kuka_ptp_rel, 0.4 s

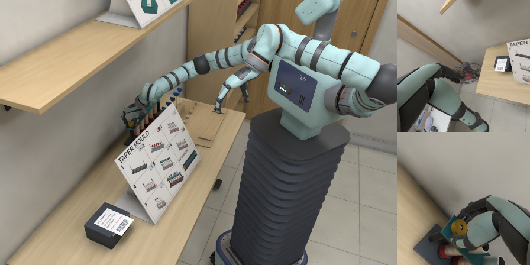R joints 33 55 -36 74 52 -79 93, 531 -478 130, -1 0 -100, 69 -72 0, 28, tips 12 20 104, 21 59 105, 6 61 105. L joints 123 64 -86 109 122 -96 101, 437 113 552, 0 0 -100, -100 0 0, 81, tips 13 10 103, 18 -89 104, 3 -90 105. Torso joints 429. Base. Camera 949 743 1067, -43 -67 -61, -86 51 5

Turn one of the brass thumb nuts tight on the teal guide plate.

R: PTP_REL {A1 -0.36, A2 7.07, A3 -3.97, A4 -6.40, A5 30.19, A6 29.75, A7 -71.58}
R: GRIP(30.5)
R: SET_thumb({thumb_x -0.1, thumb_y 0.5, thumb_z 1.0})
R: SET_index({index_x -1.0, index_y -1.2, index_z 0.0})
R: SET_middle({middle_x -1.1, middle_y -1.8, middle_z 0.0})
SET_base({forward -0.1, left 0.0, turn_left 0.04})
